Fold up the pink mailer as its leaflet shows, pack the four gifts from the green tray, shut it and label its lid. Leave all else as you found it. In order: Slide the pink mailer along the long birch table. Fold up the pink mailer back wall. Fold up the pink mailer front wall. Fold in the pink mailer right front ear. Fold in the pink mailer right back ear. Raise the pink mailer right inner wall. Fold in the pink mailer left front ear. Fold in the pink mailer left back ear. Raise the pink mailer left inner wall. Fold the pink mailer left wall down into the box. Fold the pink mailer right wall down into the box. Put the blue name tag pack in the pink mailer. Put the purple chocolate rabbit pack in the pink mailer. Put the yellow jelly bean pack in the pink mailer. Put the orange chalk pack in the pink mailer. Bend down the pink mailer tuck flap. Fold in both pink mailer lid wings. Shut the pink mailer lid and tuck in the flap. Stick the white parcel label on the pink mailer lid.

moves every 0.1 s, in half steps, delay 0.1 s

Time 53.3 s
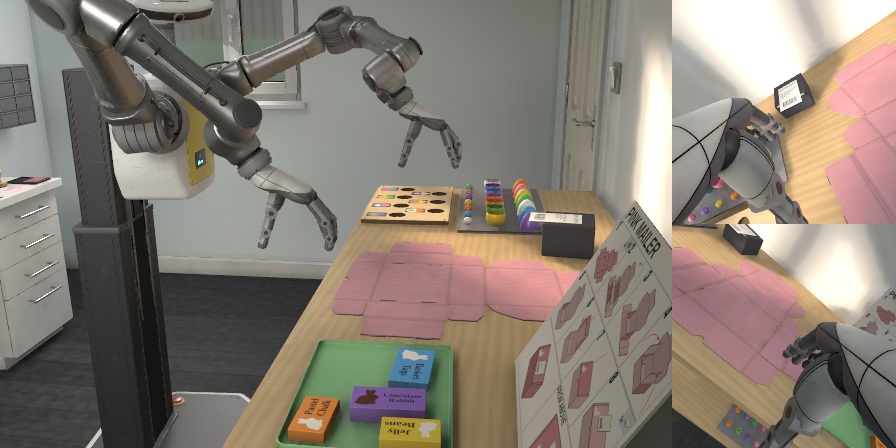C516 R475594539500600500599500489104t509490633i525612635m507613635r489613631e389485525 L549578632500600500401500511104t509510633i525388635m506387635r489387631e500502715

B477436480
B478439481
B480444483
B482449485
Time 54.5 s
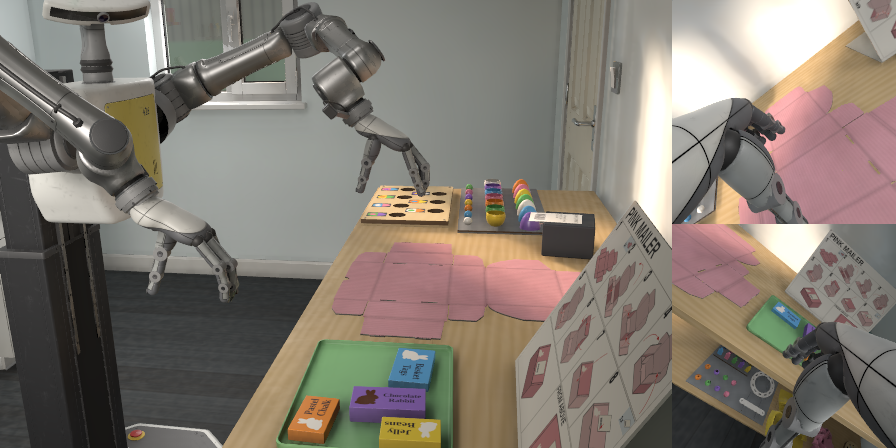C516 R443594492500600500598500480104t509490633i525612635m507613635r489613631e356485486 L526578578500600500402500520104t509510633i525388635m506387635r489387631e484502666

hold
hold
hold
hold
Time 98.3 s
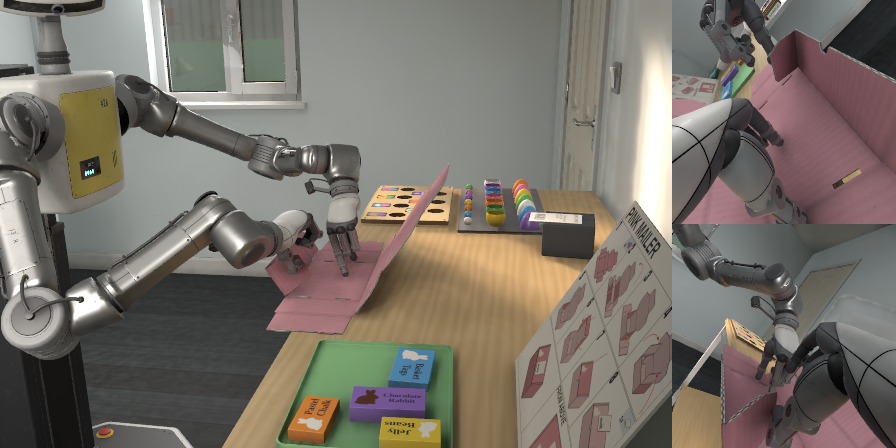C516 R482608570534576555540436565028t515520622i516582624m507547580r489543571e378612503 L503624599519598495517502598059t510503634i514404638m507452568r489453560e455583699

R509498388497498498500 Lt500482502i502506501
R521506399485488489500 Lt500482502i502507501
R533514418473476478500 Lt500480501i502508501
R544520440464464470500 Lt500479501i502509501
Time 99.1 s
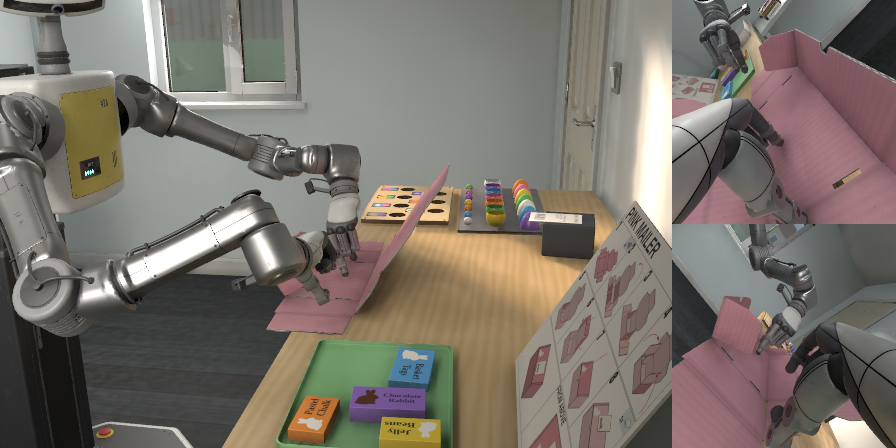C516 R496613537545580541495457590029t515520622i516582624m507547580r489543571e395596498 L503624599519598495517502598059t510503634i514404638m507452568r489453560e455583699

R574540508467466444500 Lt500482502
R563534527476474454500 Lt500481502
R544520539483484469500 Lt500480501i502508501
R519504548492490486500 Lt500479501i502509501
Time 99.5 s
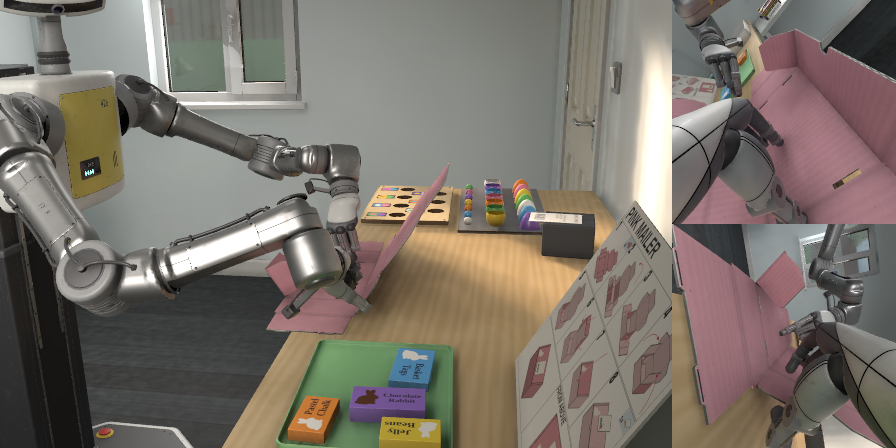C516 R510620539562569538464482591029t515520622i516582624m507547580r489543571e406594505 L503624599519598495517502598059t510503634i514404638m507452568r489453560e455583699

R498492547499492497500 Lt500479501i502510501
R473480535502488508500 Lt500479501i502509501
R457474524505482515500 Lt500480502i502508501
R450472520506480517500 Lt500481502i502507501
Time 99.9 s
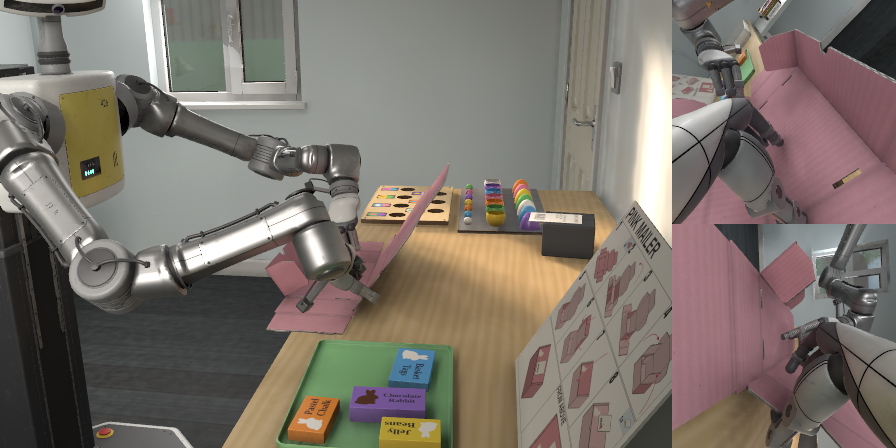C516 R509618547561568541458484589029t515519622i516582624m507547580r489543571e406595507 L503624599519598495517502598059t510503634i514404638m507452568r489453560e455583699

R453476526506480517500 Lt500482502i502506501
R465476542505486512500 Lt500482502
R480478555501492505500t500502500 Lt500480501i502508501
R498484564 Lt500479501i502509501
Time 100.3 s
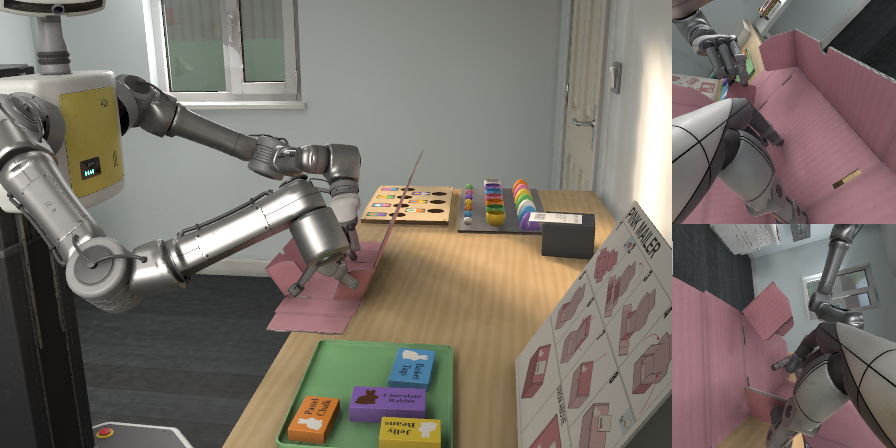C516 R498613554547572551449476582030t514518622i516582624m507547580r489543571e406594506 L503624599519598495517502599059t510503634i514404638m507452568r489453560e455583699

R513490565 Lt500479501i502510501
R529498562t500502500 Lt500479501i502509501
R537506556t500502500 Lt500480502i502508501
R541514544 Lt500481502
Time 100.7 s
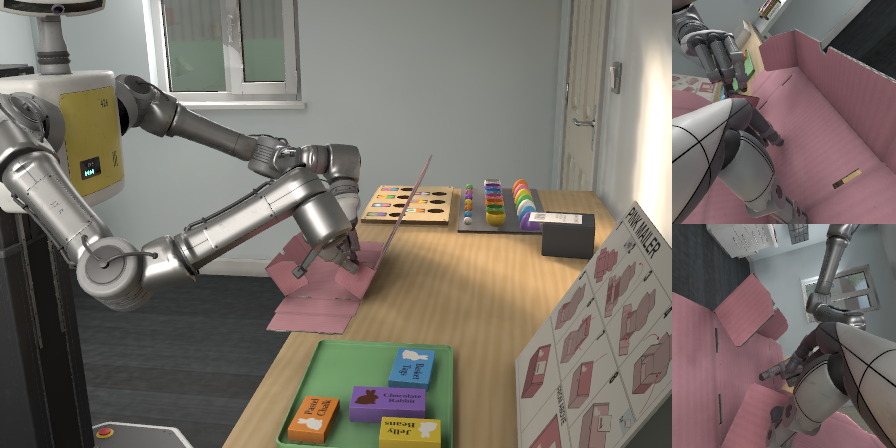C516 R500611565546573551448476582029t515519622i516582624m507547580r489543571e410594510 L503624599519598495517502598059t510503634i514404638m507452568r489453560e455583699

R536516530 Lt500482502i502507501
R507504504t500501500 Lt500481501
R476490477 Lt500480501i502509501
R460486449 Lt500479501
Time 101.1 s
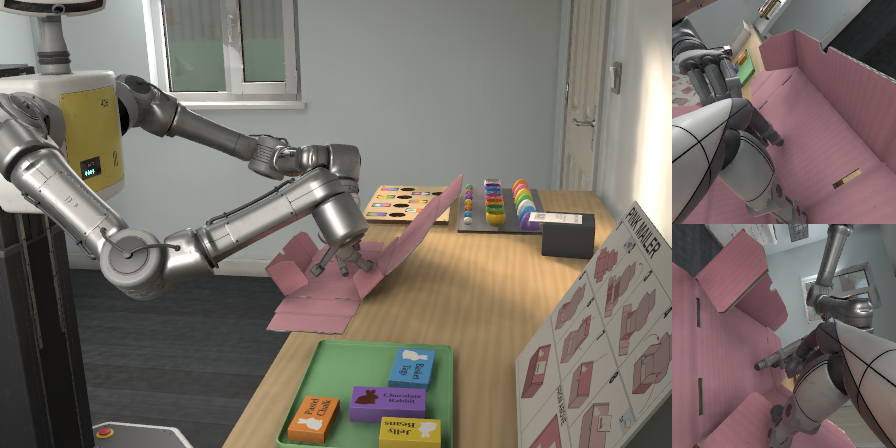C516 R506613571546573551448476582028t515521622i516582624m507547580r489543571e415593516 L503624599519598495517502599059t510503634i514403638m507452568r489453560e455583699

R457486430t500499500 Lt500480501i502509501
R465486408e465486448 Lt500481502i502507501
R470486395502500504500e470478448 Lt500482502
R465494395511510513500t500499500e459488451 Lt500483502i502505501
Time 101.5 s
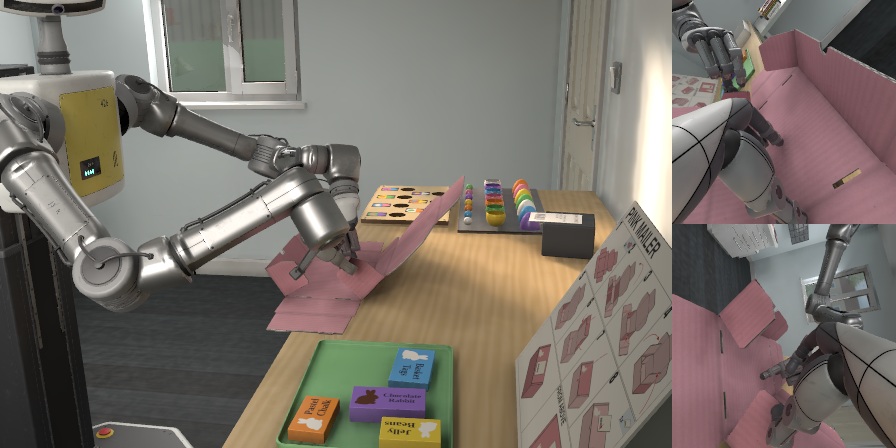C516 R498609555547572551448476582028t515520622i516582624m507547580r489543571e405592503 L503624599519598495517502598059t510503634i514403638m507452568r489453560e455583699

R454504407518522524500 Lt500482502i502506501
R444514429527534534500 Lt500481501i502508501
R438524446534540542500 Lt500480501i502509501
R433530455538544547500 Lt500479501i502510501
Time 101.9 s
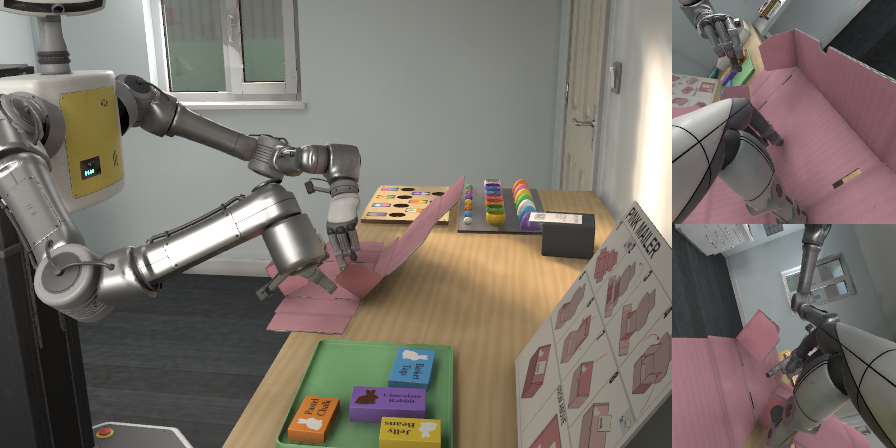C516 R489610539544573553465460585028t515520622i516582624m507547580r489543571e395595497 L503624599519598495517502599059t510503634i514403638m507452568r489453560e455583699

R433532455539546548500 Lt500479501
R433532455538546547500 Lt500480501i502508501
R439528461535542543500 Lt500481502
R452522471527532534500 Lt500481502i502507501
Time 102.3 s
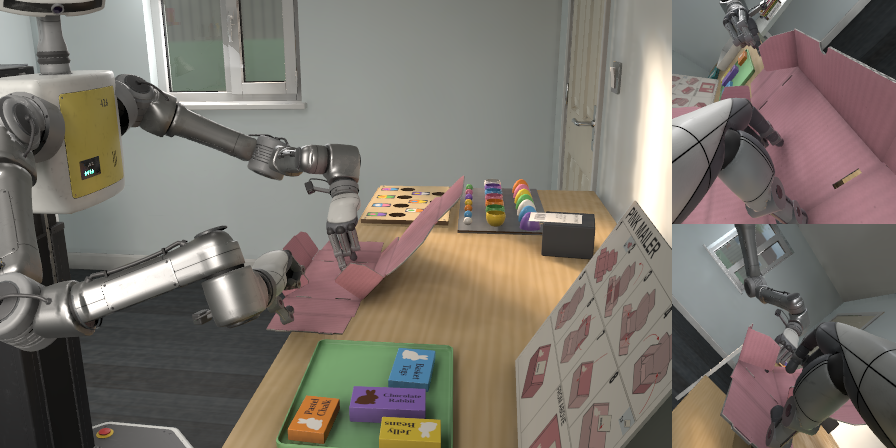C516 R473616528537572559514433572028t515520622i516582624m507547580r489543571e368605491 L503624599519598495517502598059t510503634i514404638m507452568r489453560e455583699

R470516480519522523500 Lt500483502i502506501
R487508490509512512500e472502496 Lt500482502
Re491498495 Lt500480501i502508501
R501500503500500500500 Lt500479501i502509501
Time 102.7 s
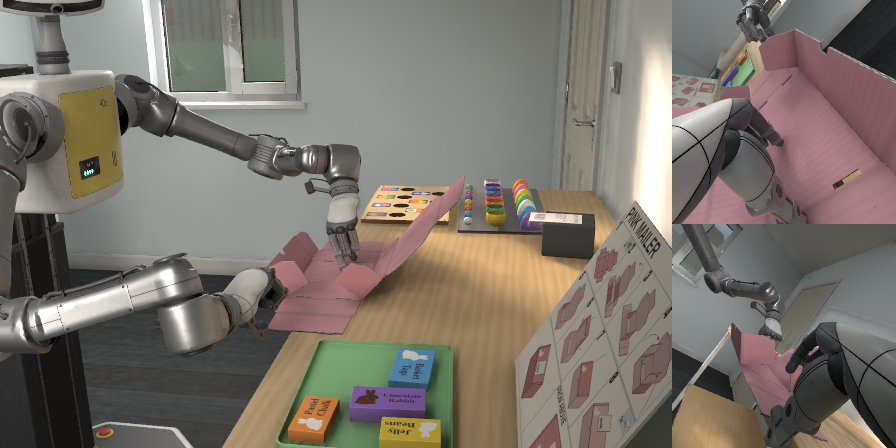C516 R468619524535570563534428561028t515520622i516582624m507547580r489543571e360606490 L503624599519598495517502598059t510503634i514404638m507452568r489453560e455583699

Lt500479501i502510501
R501504503t500497502i500502502 Lt500479501i502509501
R495522504t499494505i500506505 Lt500480502i502508501
R492540509t498490508i500508508 Lt500481502i502507501
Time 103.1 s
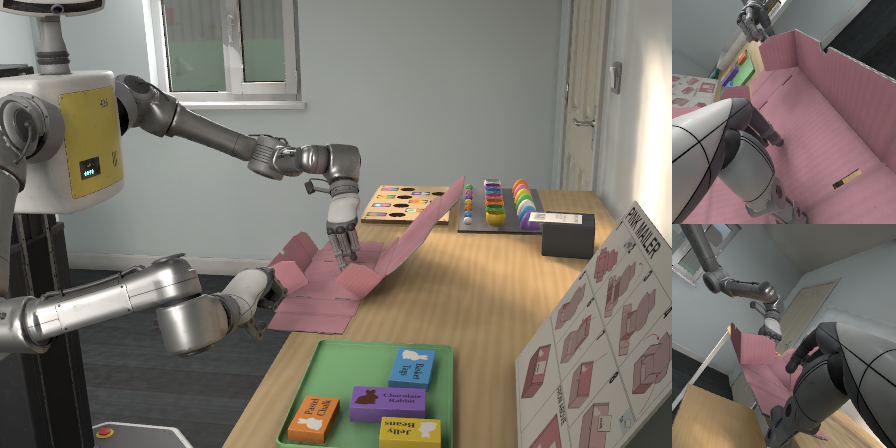C516 R467619525535569563533428561031t514518624i516584625m507547580r489543571e359607491 L503624599519598495517502598059t510503634i514404638m507452568r489453560e455583699

R503548523t497489509i500507508 Lt500482502i502506501
R518544533t498490506i500505506 Lt500481502
R525528542t499496503i500505503 Lt500480501i502508501
R522506542t500498501 Lt500479501i502509501
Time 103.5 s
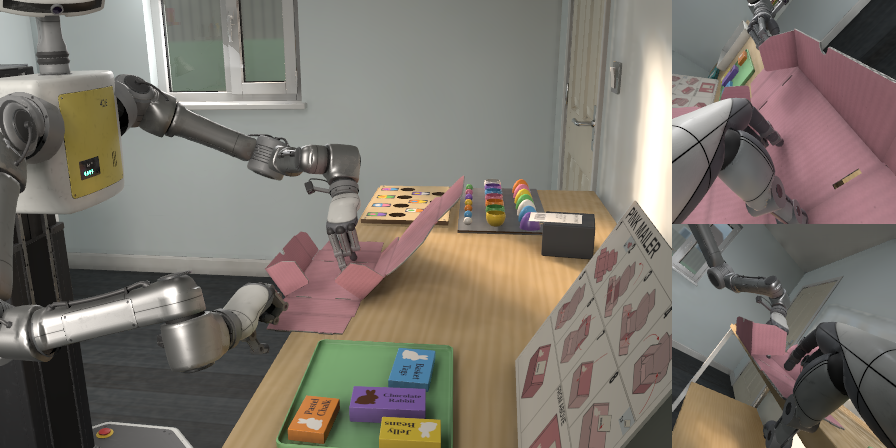C516 R469628529535569563533428561049t511505634i516594635m507547580r489543571e361611495 L503624599519598495517502598059t510503634i514404638m507452568r489453560e455583699

R514474531t500501500 Lt500479501i502510501
R508448514e503482483 Lt500479501i502509501
R509428505e508472474 Lt500480502i502508501
R516420504e516470477 Lt500481502i502507501
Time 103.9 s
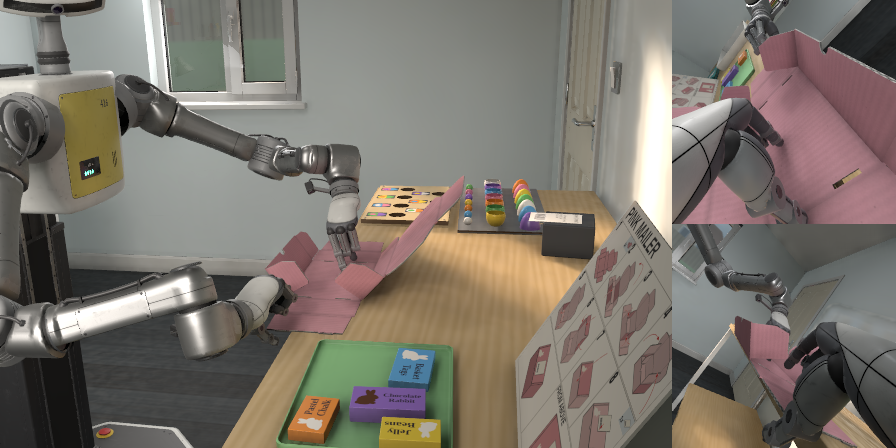C516 R471624534535570563533428561050t511506634i516596635m507547580r489543571e362610495 L503624599519598495517502598059t510503634i514404638m507452568r489453560e455583699

R529420510e531472483 Lt500482502
R538424515e542472487 Lt500481501
R542426524 Lt500480501i502509501
R541430533 Lt500479501
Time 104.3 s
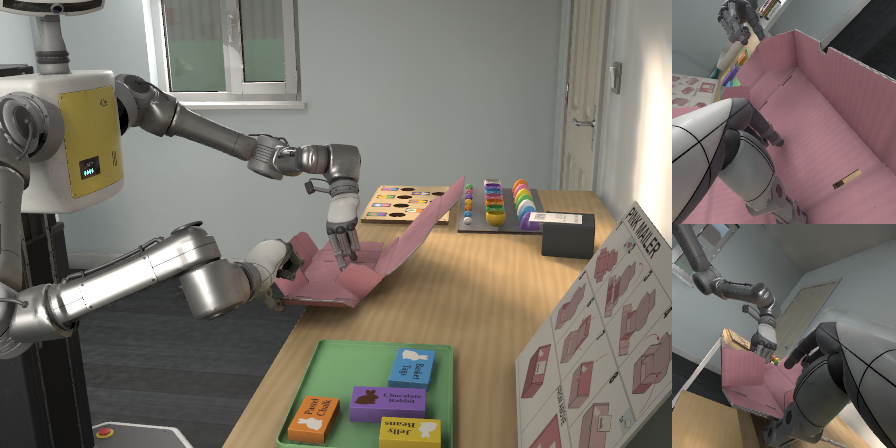C516 R476608536535570563534428561050t511505634i516596635m507547580r489543571e368604490 L503624599519598495517502598059t510503634i514404638m507452568r489453560e455583699

R537436544 Lt500480502
R531440555 Lt500481502i502507501
R524448567t500502500 Lt500481502
R520456574t500503500 Lt500481502
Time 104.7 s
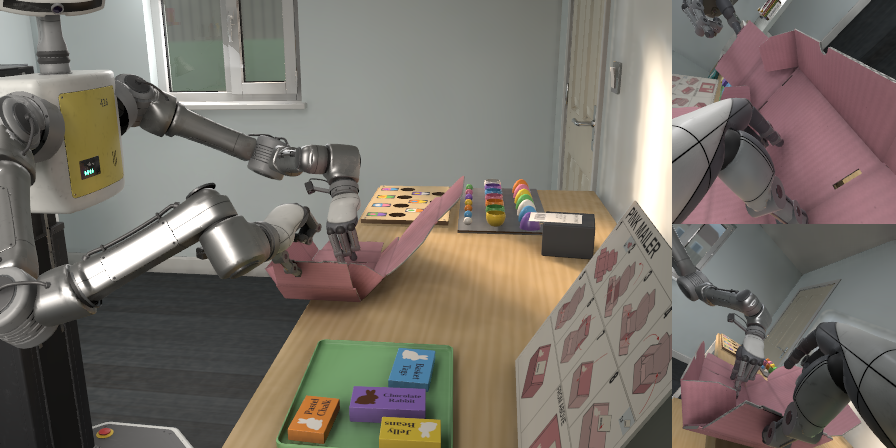C516 R483595544535570563534428561051t511504634i516596635m507547580r489543571e377599490 L503624599519598495517502598059t510503634i514404638m507452568r489453560e455583699

R519470580 Lt500480501i502508501
R518480582e533498514 Lt500479501i502509501
R516486573e529500514 Lt500478501i502510501
R514490561e526500515 Lt500479501
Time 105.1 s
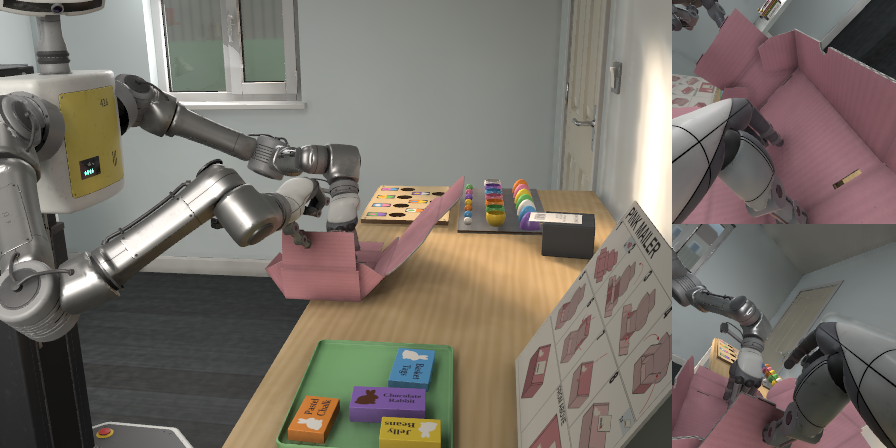C516 R487588559535570563534428561050t511505634i516596635m507547580r489543571e384598492 L503624599519598495517502598059t510503634i514404638m507452568r489453560e455583699

R507496536 Lt500480502i502508501
R504498514t500503501 Lt500481502
Lt500481502i502507501
Lt500481501
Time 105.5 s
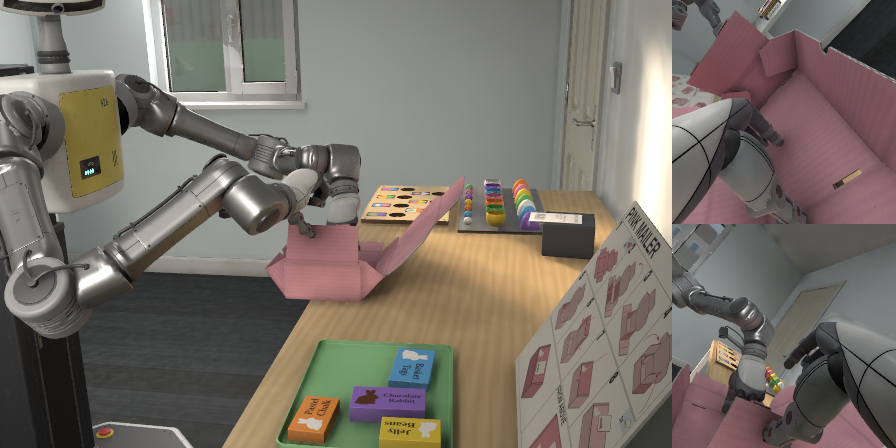C516 R488586567535570563533428561050t511505634i516596635m507547580r489543571e387598494 L503624599519598495517502598059t510503634i514404638m507452568r489453560e455583699

R501502498 Lt500479501i502509501
R498504480t500502500 Lt500479501
R491508456 Lt500479501
R486514432 Lt500480502i502508501
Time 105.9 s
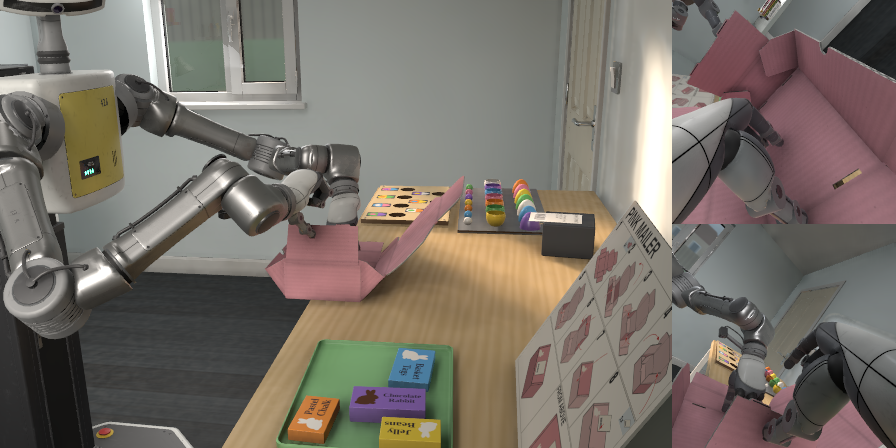C516 R488586565535570563533428561048t511507634i516596635m507547580r489543571e385598493 L503624599519598495517502598059t510503634i514404638m507452568r489453560e455583699

R484522419t500500499 Lt500481502i502507501
R486530423t500499499 Lt500482502i502506501
R488538433 Lt500481501i502507501
R488542440t500498500 Lt500480501i502509501
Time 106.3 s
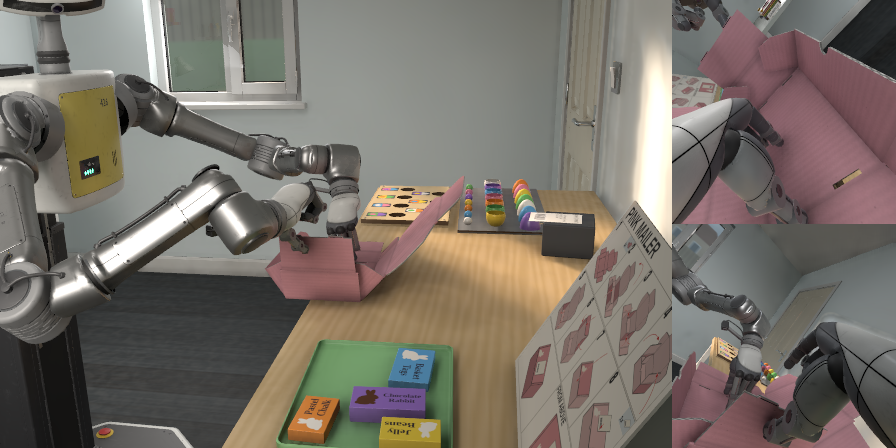C516 R484591549536569563533428561048t511507634i516596635m507547580r489543571e378599490 L503624599519598495517502598059t510503634i514404638m507452568r489453560e455583699

R487536442 Lt500479501
R484500443 Lt500479501
R480458450498502503500 Lt500480502i502508501
R478434478490508510500e479444451 Lt500481502i502507501
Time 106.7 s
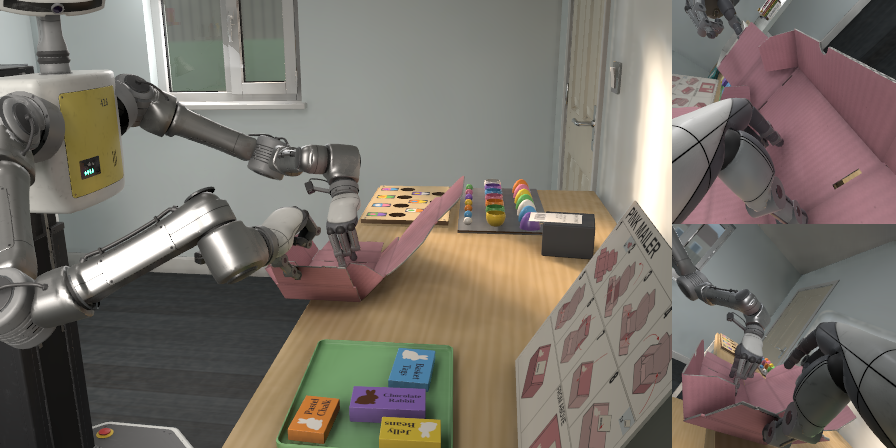C516 R482596538535569563533428561050t511505634i516596635m507547580r489543571e374599489 L503624599519598495517502598059t510503634i514404638m507452568r489453560e455583699

R478436515479516520500e476424440 Lt500482502i502506501
R482454536467526530500e482406439 Lt500481501i502507501
R485474542459534536500e500394447 Lt500479501i502509501
R488484541454538540500e527400465 Lt500479501
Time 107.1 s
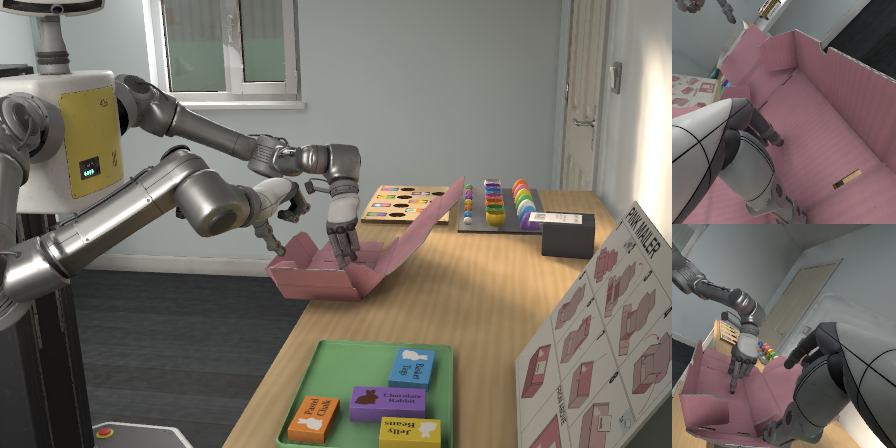C516 R477584538530584545552446566050t511505634i516596635m507547580r489543571e371579476 L503624599519598495517502598059t510503634i514404638m507452568r489453560e455583699

R491488541455538539500 Lt500479501
R496490532463534532500 Lt500480502i502508501
R497494521474524522500 Lt500481502i502507501
R498496512486512513500 Lt500482502
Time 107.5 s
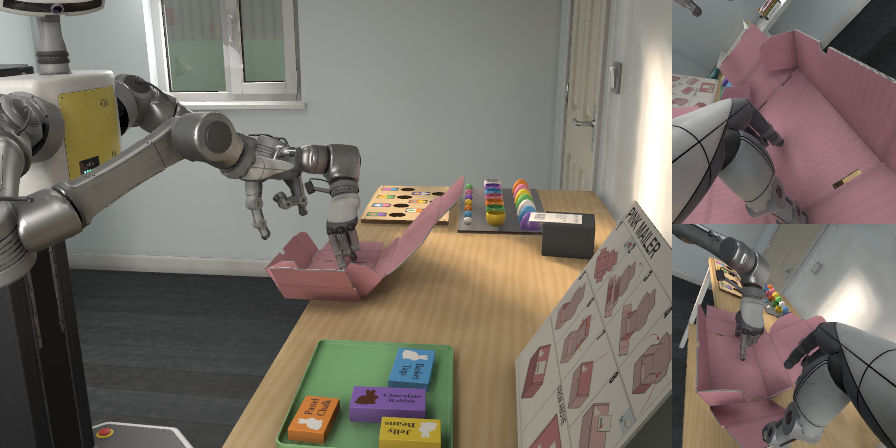C516 R474583543516598515576478562050t511505634i516596635m507547580r489543571e379568474 L503624599519598495517502598059t510503634i514404638m507452568r489453560e455583699

R500500504495504504500 Lt500481501
Lt500479501i502509501
Lt500479501i502510501
Lt500479501i502509501
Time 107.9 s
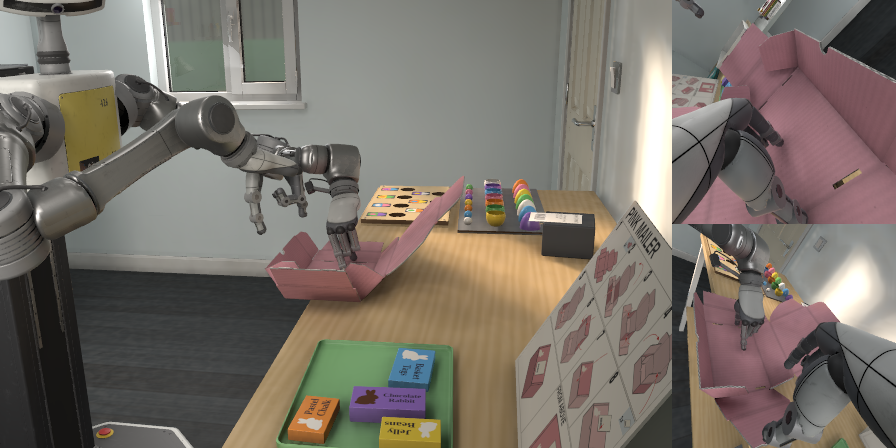C516 R473582544512599508580486558050t511505634i516596635m507547580r489543571e383566475 L503624599519598495517502598059t510503634i514404638m507452568r489453560e455583699

R502500504t500498500i501503500m500500504r500500501 Lt500479501
Rt499494501i504508501m499504522r500498514 Lt500479501
Rt498489500i506512500m498526544r499508539 Lt500479501
R502500501t498488499i507511499m499551546r497548556 Lt500479502
Rt499491499i505507499m501559529r499567542 Lt500479502
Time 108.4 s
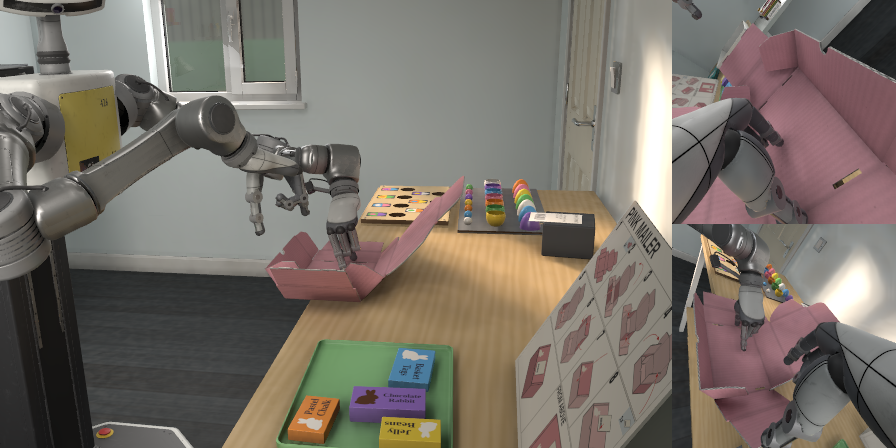C516 R473582544512599508580486558071t510496634i521607636m505561618r488545602e383566475 L503624599519598495517502598059t510503634i514404638m507452568r489453560e455583699

Rm502533509r501555516 Lt500479502
Rm501518500 Lt500479501
Rr501510498 Lt500479501
R500502504500502500500 Lt500480501
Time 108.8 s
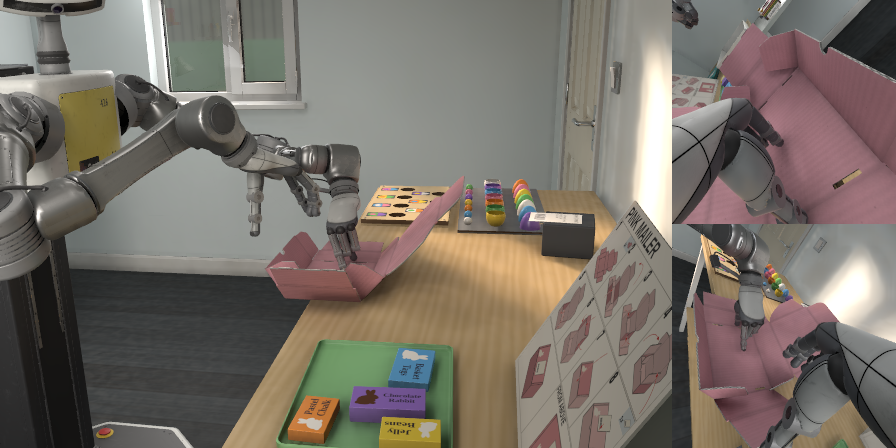C516 R474582544512599508580486558104t509490633i525612635m506610635r489609632e383566475 L503624599519598495517502598059t510503634i514404638m507452568r489453560e455583699

R499508518500506500500 Lt500486502i502503501m500500503r500501502
R498520536500512500500 L497532505t499498501i502492499m500501506r500503507
R497536563499522502500 Lt499506499i502485497m500503509r500501507
R494550584499530502500 L497532505t499508498i502484496m500501508r500501506
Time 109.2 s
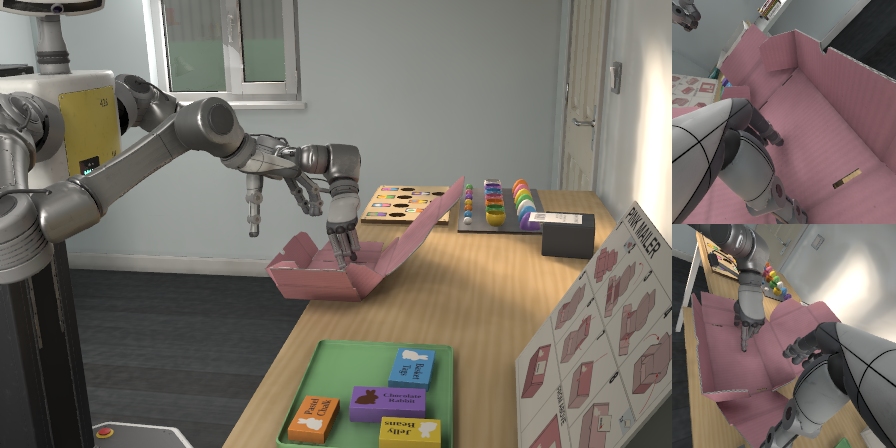C516 R473584548512599508582486555104t509490633i525612635m506612635r489613631e384568476 L503624599519598495517502598058t510502635i514403638m507452571r489455563e455583699

R493556602500534500500 Lt499509498i503486496m500500506r500501505
R491560608499536497500 Lt499508498i503490497m500499503
R493568597498532499500 L498526508498500503500t499506498
R497578574500524500500 Li503493498
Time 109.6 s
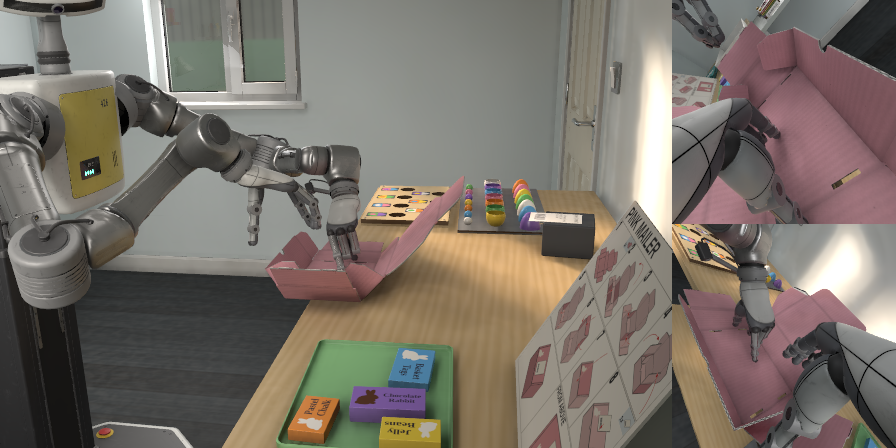C516 R471597568514599504594486531104t509490633i525612635m506612635r489613631e397588492 L503625599519598496517501598073t509509633i516387634m507453580r489456571e455583698

R501588547500512500500
R504588525499504502500 Li502497499
R511580513498500508500 Li502498500
R518566508497500514500
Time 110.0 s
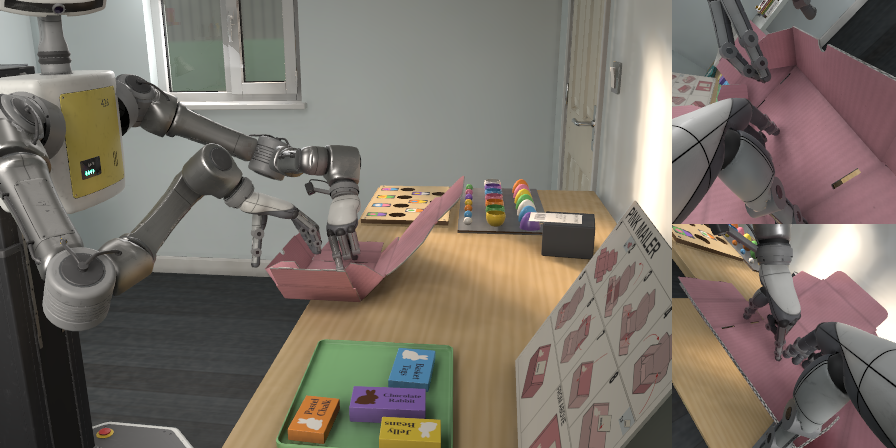C516 R472614577512599503596487523104t509490633i525612635m506613635r489613631e395599500 L503625599519598497517500598076t509511632i516385633m507453580r489456571e455583699

R525538505492500530500 Li503499500
R530512501490500542500 Li503500501
R527498501490500542500 Lt500502499
R520504502491500536500 L498520508t500501499i502502501
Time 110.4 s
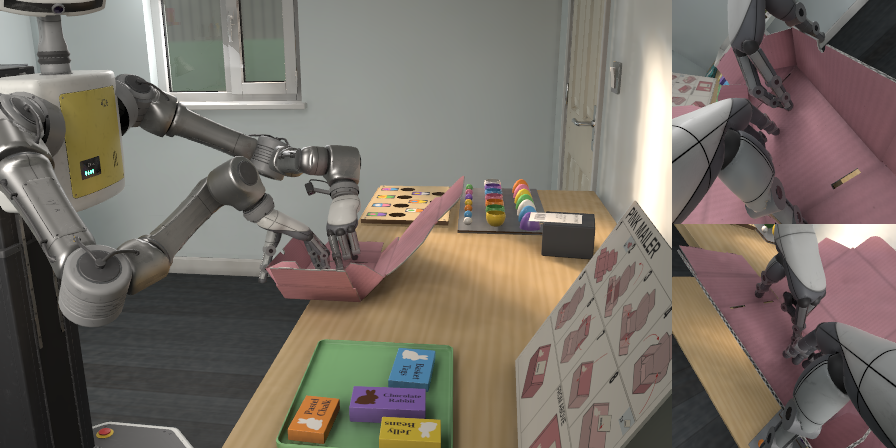C516 R476621577490599498597511524104t509489633i525612635m506613635r489613631e407593505 L503625599518598496517501599076t509512632i516385633m507453580r489456571e455583699

R511514501492500526500 L498498508t500500499
R504526500496500516500 L499472511t500498500i502503501
R498528499499500511500m500504502 L500446509t501497502i502504502
Rt500502500m500506502 L500438504t500499502i499502501
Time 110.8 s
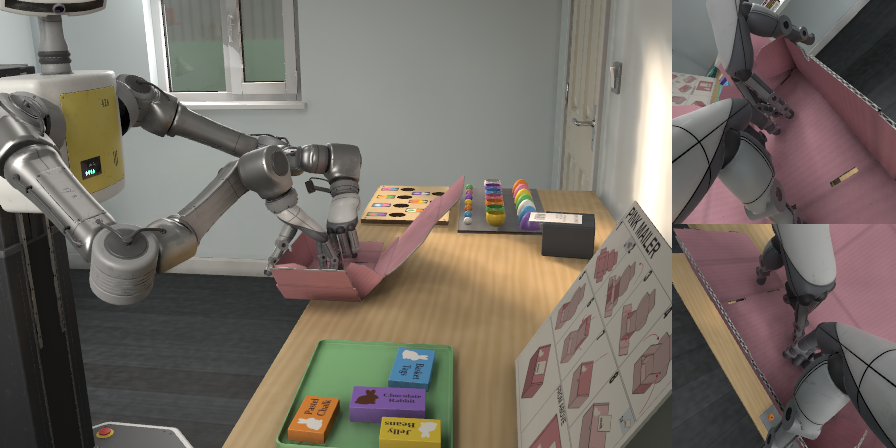C516 R478621578478597494594523523104t509489633i525611635m506608634r489613631e412590508 L503621601518598496517501599074t509511632i518387634m507453580r489456571e456581700

Rt500502501i500502499m501508502 L502460501i498500500
L502486501
R494528499i500503499m501510502
Ri500505498m501511502
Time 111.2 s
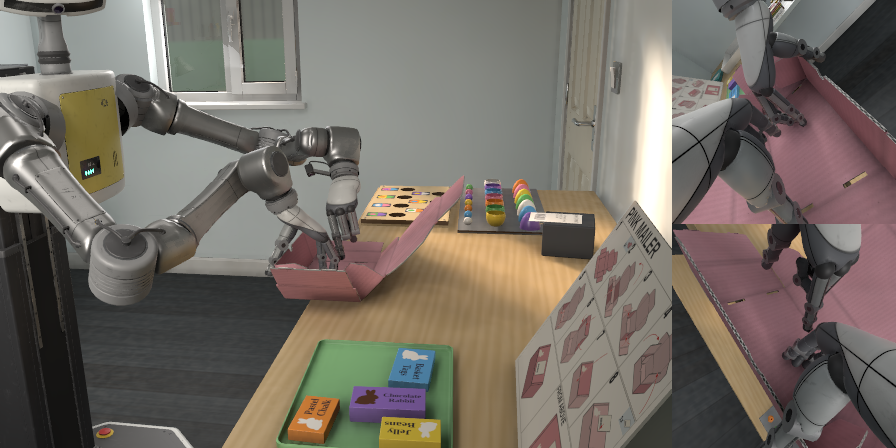C516 R478621578478597494595522523103t509489633i525609636m506607634r489613631e411590508 L503615601517598495517502599073t509510633i517388634m507453580r489456571e457578701

Rt500503501m501513502
Ri501505499m501514502
Ri501506498m501515501
Ri500502499m501516500 L504502498
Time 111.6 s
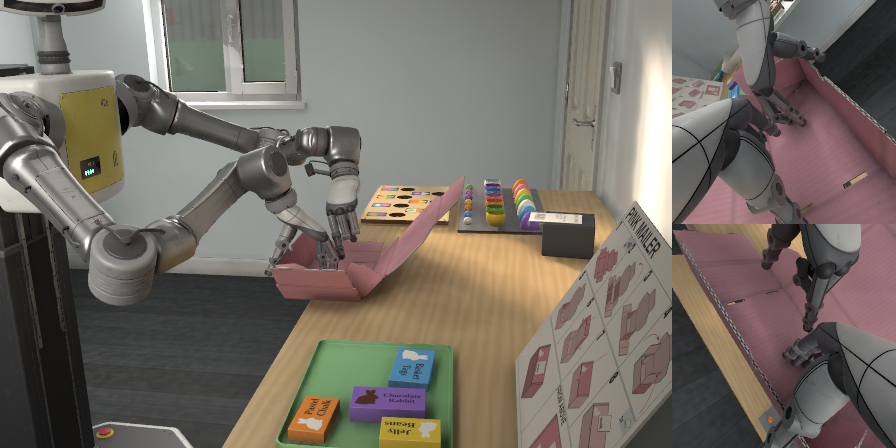C516 R478620578479598494595522523104t509489633i525613635m506607635r489613631e411590508 L503614601517598495517502598073t509510633i516387634m507453580r489456571e457578701

Ri500499500m501517500
R495530497i500498501
Rm501518499
hold
